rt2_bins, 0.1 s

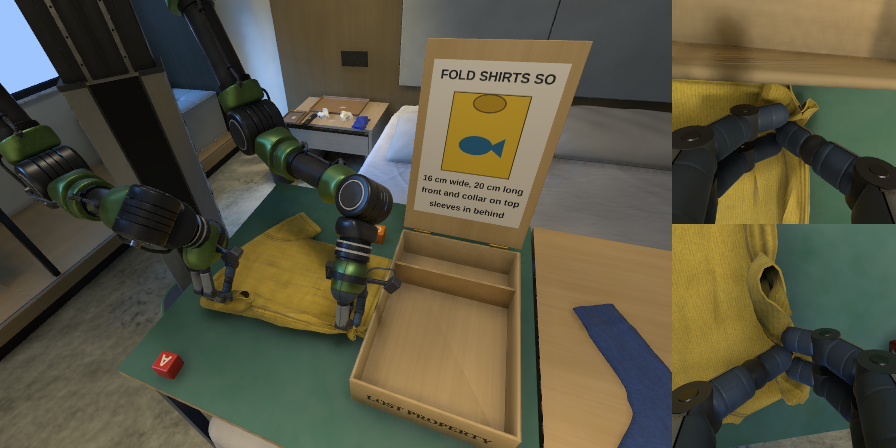R 513 93 80, 15 -1 -99, 67 -73 11, 0, tips 0 -4 141, 12 7 145, -12 7 145. L 672 287 50, 9 -10 -99, 68 -72 14, 0, tips 0 4 142, 12 -6 145, -12 -8 145. Base. Camera 996 148 607, -69 28 -66, 43 90 -7

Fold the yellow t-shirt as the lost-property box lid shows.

0 126 130 129 127 126 128 255 128 128 128 128 128 128 128 128 128 127 129 128 126 126 128 255 128 128 128 128 128 128 128 128 128 128 128 128
